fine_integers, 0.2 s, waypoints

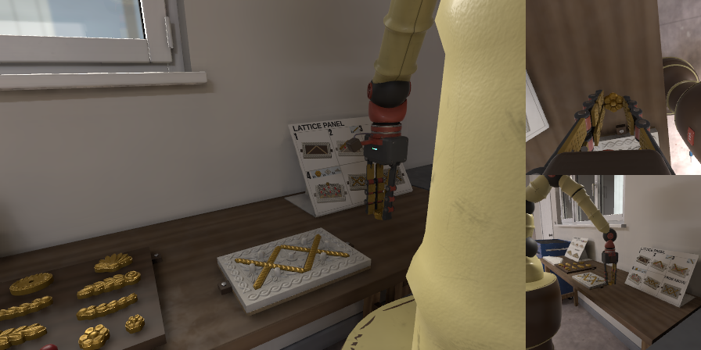R 455 -223 881, 1 -1 -100, -100 7 -1, 32. Base. Camera -51 256 1160, 91 -32 -27, -35 -94 -5
45483,-22327,88095,21436,-22934,224,3160,0,0,0

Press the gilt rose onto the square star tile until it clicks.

45013,-16930,88060,21846,-22598,77,2020,2,12,1
